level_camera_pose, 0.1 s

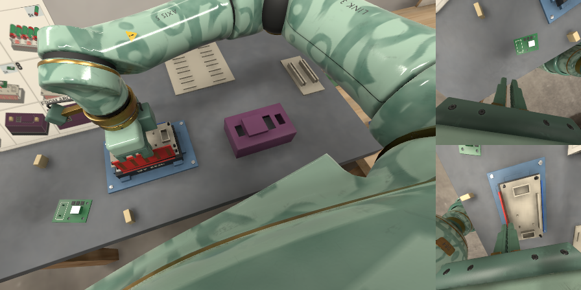R -143 379 189, 5 100 -1, -32 2 95, 2. L -388 350 34, 0 100 -1, 88 -1 -48, 10. Base. Head -29 62. Camera 473, 0 88 47, 100 0 0
R464595297505600499468502595002 L403588259500600499588499452010 B500500500 E500500

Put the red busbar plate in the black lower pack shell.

R464595297505600499469502595000 L403587259
